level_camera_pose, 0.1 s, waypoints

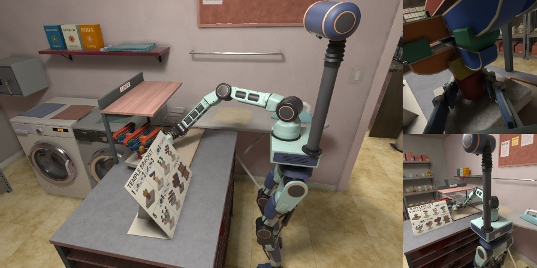R -358 758 1116, -76 20 -62, -63 1 78, 50. Base. Camera 844, -2 50 87, 100 3 0
R410689529424520438437501578050 B500500500

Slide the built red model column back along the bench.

R407687515424518438437500578036
